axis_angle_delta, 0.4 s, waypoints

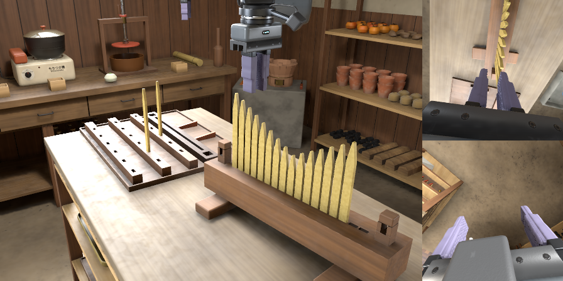R 396 -431 1193, 0 0 -100, 0 -100 0, 94. L 94 688 1164, 0 1 -100, 75 67 1, 20. Base. Camera 114 1488 1376, 8 -92 -39, -100 -9 -1

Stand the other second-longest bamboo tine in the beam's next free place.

right position: 0.0 0.0 0.0; rotation: 0.95 -0.20 -0.24 0.1
left position: 9.8 -11.4 -0.9; rotation: -0.29 0.01 -0.96 1.7
base: 0.0 0.0 0.0
